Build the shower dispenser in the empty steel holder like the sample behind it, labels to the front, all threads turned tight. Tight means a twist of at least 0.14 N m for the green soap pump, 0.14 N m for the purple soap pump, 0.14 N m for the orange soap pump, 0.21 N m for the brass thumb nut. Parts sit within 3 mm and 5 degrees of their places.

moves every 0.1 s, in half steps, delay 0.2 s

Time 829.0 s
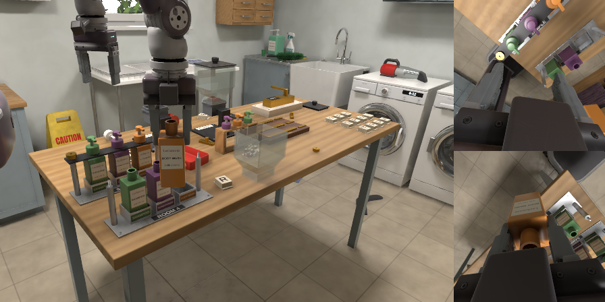C524 R475566403500600499401500485049e445450375 L416549467502600500596498474074e378444437

R487500634504456500500 L480472524500520502500
R487504630502456500500 L490486510500510500500
R487512630502458500500
R487528626504460500500
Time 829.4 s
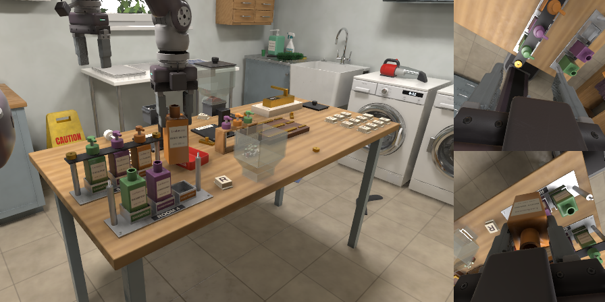C524 R473566427501600499408500460049e444457389 L411542474500600499589499455074e372440437

R489548610504464500500
R492582572502476500500
R496608532
R500608506
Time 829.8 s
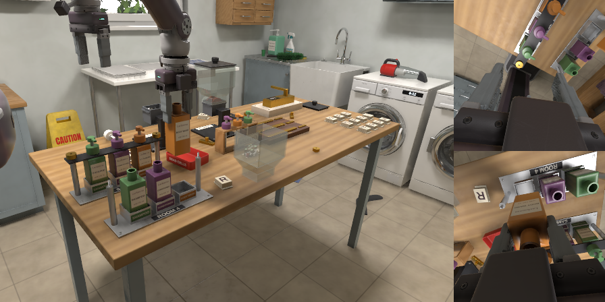C524 R471573455501600499425500434049e443472405 L411542475500600500589499454074e371440437

R502588498
R500562496
R500536496502500500500
R500516498
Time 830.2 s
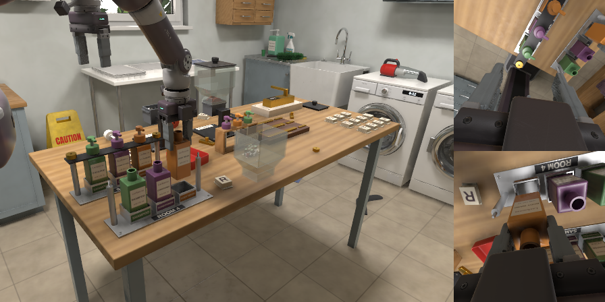C524 R471592457500600499426500433049e446488412 L411542475500600500589499454074e371440437

hold
hold
hold
hold
hold
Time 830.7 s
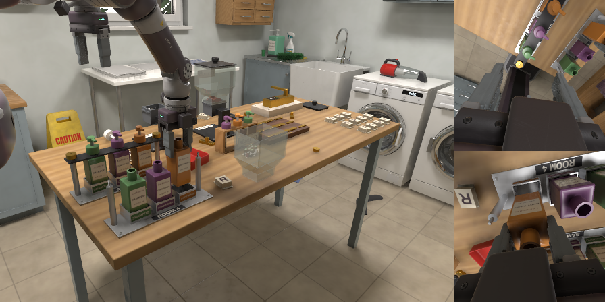C524 R471598457500600500426500433049e446492412 L411542475500600500589499454074e371440437

R500496496 L500498496
hold
R500498496 L500498496
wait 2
R500498498
R502500494
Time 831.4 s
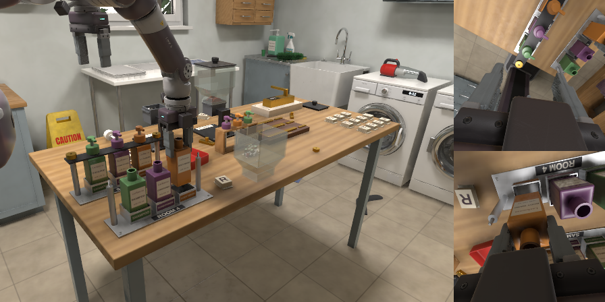C524 R471598457500600500426500433049e446492412 L411541475500600500589499454074e371440437

R506502492
R506502490
R506502490
R504504490
R502508494
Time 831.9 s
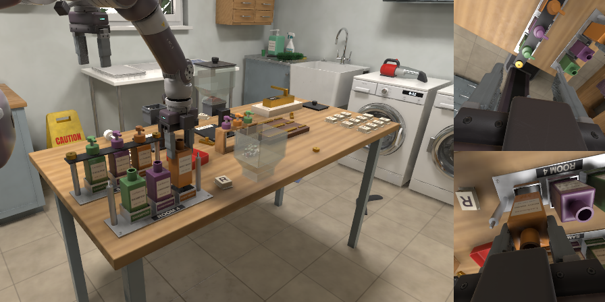C524 R472598456500600500426500433049e447492412 L411542475500600500589499454074e371440437

R502510496
R502510496
R500510496
R498510496
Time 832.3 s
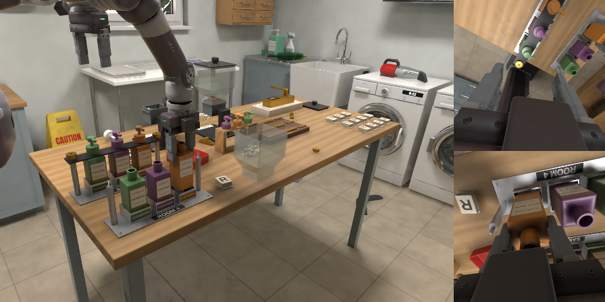C524 R473600455500600500426500433049e448494412 L411541475500600500589499454074e371440437

R498510498
R500510498
R500508498
R500508498
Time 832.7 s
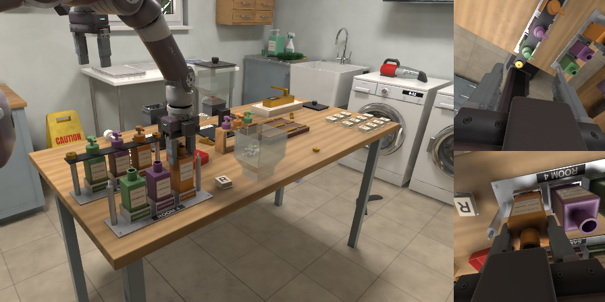C524 R473603454500600500426500433049e448496412 L411541475500600500589499454074e371440437

R500510498
R500510498
R498508498
R498508498
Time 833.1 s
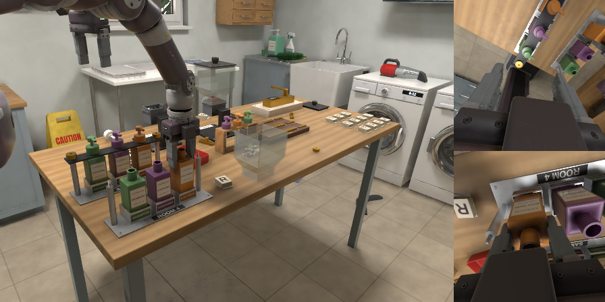C524 R473605454500600500426500433049e448498412 L411541475500600500589499454074e371440437

R500510498
R500510498
R500510498
R498510498
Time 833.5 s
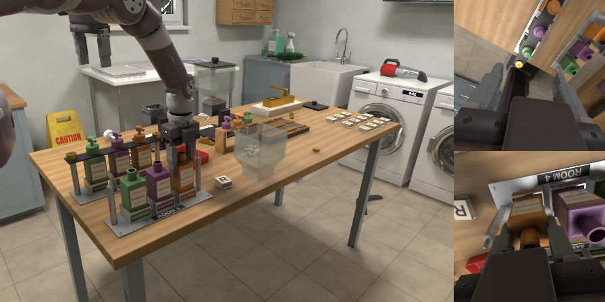C524 R473607454500600500426500433049e449500413 L411542475500600500589499454074e371440437

R500508498
R500498498
hold
hold
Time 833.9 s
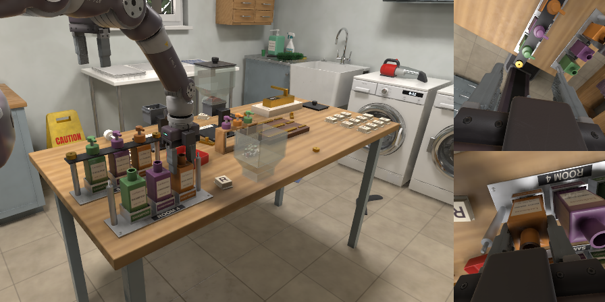C524 R473609454500600500426500433049e449501413 L411541475500600500589499454074e371440437

hold
hold
hold
R498498498500500500513
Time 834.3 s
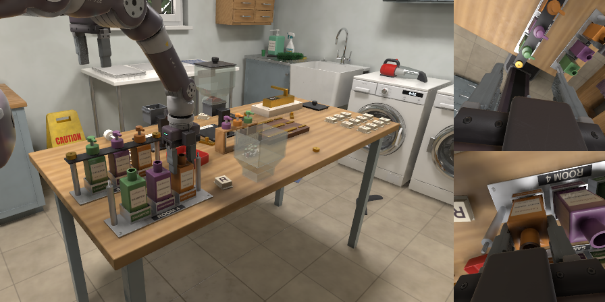C524 R473609454500600500426500433049e449501413 L411542475500600500589499454074e371440437

hold
hold
hold
hold
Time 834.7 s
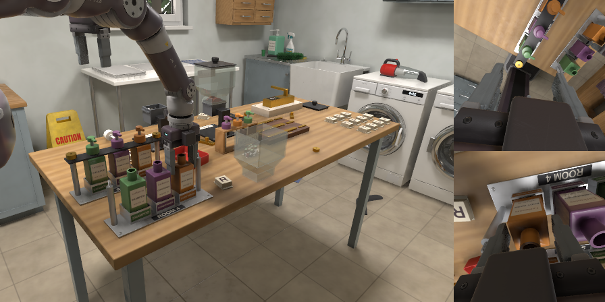C524 R473609454500600500426500433062e449501413 L411541475500600500589499454074e371440437

hold
R500488498
R500476498
R500454498
R498436492500496500500
R494424472500480500500
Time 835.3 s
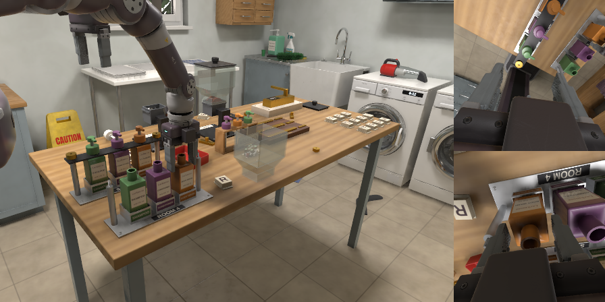C524 R473607454500600500426500433062e449499413 L411542475500600500589499454074e371440437

R490420444500462500500
R485438414500442500500
R481462390500424500500
R479482378498416500500
